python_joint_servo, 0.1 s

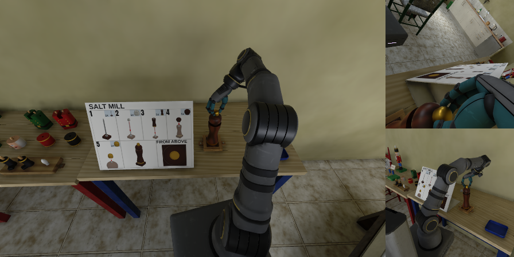R joints 25 27 6 71 30 100 -118, 462 -66 1018, 1 0 -100, -14 99 0, 18, tips 13 24 104, 21 54 105, 5 55 106. Torso joints 475. Base. Camera 17 140 1446, 65 -16 -74, -23 -97 0
arm.servo_j([0.442, 0.471, 0.096, 1.234, 0.526, 1.743, -2.058])
arm.gripper.move(0.018)
arm.move_thumb(0.013, 0.024, 0.104)
arm.move_index(0.021, 0.054, 0.105)
arm.move_middle(0.005, 0.055, 0.106)
torso.move(0.475)
base.move(0.000, 0.000, 0.000)

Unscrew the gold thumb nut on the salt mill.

arm.servo_j([0.429, 0.539, 0.120, 1.136, 0.473, 1.842, -2.145])
arm.move_thumb(0.013, 0.023, 0.104)
arm.move_index(0.021, 0.055, 0.105)
arm.move_middle(0.005, 0.056, 0.106)
